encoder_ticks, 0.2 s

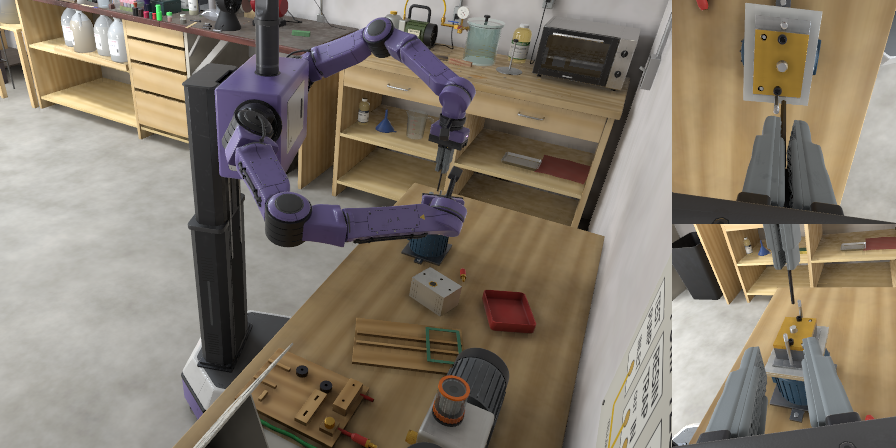R joints 64 60 114 86 124 83 -107, 540 -179 267, -3 95 -31, 100 3 0, 29. L joints 122 6 55 72 105 90 -90, 548 17 264, -2 1 -100, -92 39 2, 8. Torso joints 788. Base. Camera 451 -1417 934, -11 84 -53, 98 17 6
2771,2725,3348,3022,3456,2987,832,29,3433,2119,2671,2870,3245,3076,1027,8,788,0,0,2048

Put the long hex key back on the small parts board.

2772,2724,3348,3021,3456,2987,833,30,3451,2132,2645,2862,3303,3149,1128,0,788,0,0,2048
